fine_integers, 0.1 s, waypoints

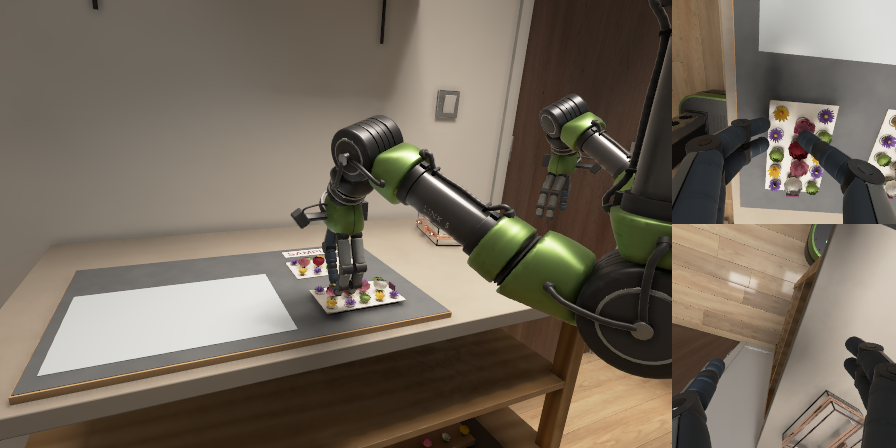R 558 -247 124, -1 0 -100, -42 91 0, 123, tips 0 -71 145, 12 70 146, -12 70 146. L 414 383 68, 0 0 -100, 100 4 0, 28, tips 0 23 146, 12 -22 147, -12 -22 147. Base. Camera -140 607 337, 90 -35 -28, -35 -94 4
55832,-24733,12384,6743,-30637,-40,12332,0,-7075,14537,1151,6966,14648,-1152,6966,14648,41436,38255,6759,21757,22661,-13,2816,0,2305,14582,1151,-2235,14691,-1152,-2208,14689,0,0,0

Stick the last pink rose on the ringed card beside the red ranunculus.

55839,-24710,12355,6602,-30696,-49,12418,0,-7102,14528,1152,7042,14670,-1151,7042,14670,41391,38229,6333,21600,22799,-170,2849,0,2237,14585,1152,-2215,14692,-1151,-2213,14683,12,55,-7
